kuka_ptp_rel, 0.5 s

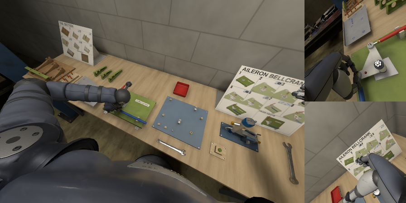R joints -10 58 44 131 -110 75 -81, 461 -384 359, 58 69 -43, 63 -72 -29, 96, tips 15 -12 123, 21 106 124, 4 106 125, -13 107 122, -28 104 102. L joints 61 61 -93 125 47 -110 158, 367 339 44, 1 0 -100, 1 -100 0, 2, tips 18 -34 106, 20 -57 108, 7 -44 67, -10 -40 59, -21 -40 53. Torso joints 762. Base. Head 17 56. Camera 118 20 614, 54 16 -83, 29 -96 0

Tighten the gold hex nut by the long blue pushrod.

R: PTP_REL {A1 0.08, A2 0.15, A3 -0.05, A4 0.03, A5 0.02, A6 0.04, A7 0.16}
L: PTP_REL {A1 1.70, A2 10.03, A3 -8.46, A4 9.00, A5 -21.63, A6 16.83, A7 -29.01}
L: GRIP(0.0)
L: SET_middle({middle_x 0.0, middle_y -0.5, middle_z -2.7})
L: SET_ring({ring_x -0.4, ring_y -0.8, ring_z -1.0})
L: SET_little({little_x -0.4, little_y -1.1, little_z -2.2})
